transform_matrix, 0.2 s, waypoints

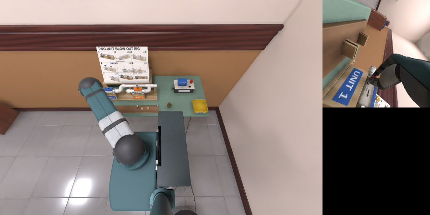R 430 -515 99, 3 -97 -23, 99 0 14, 0, tips 15 38 123, 17 53 125, 6 45 63. Base. Head -90 58. Camera -60 105 912, 0 -53 -85, -100 0 0
matrix: 0.137 0.990 0.027 0.430 0.227 -0.005 -0.974 -0.515 -0.964 0.140 -0.225 0.099; gripper: 0.000; thumb: 0.015 0.038 0.123; index: 0.017 0.053 0.125; middle: 0.006 0.045 0.063
base: 0.000 0.000 0.000
head: -1.572 1.014

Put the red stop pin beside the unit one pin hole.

matrix: 0.139 0.990 0.020 0.430 0.226 -0.012 -0.974 -0.521 -0.964 0.140 -0.225 0.099; thumb: 0.017 0.047 0.121; index: 0.018 0.043 0.121
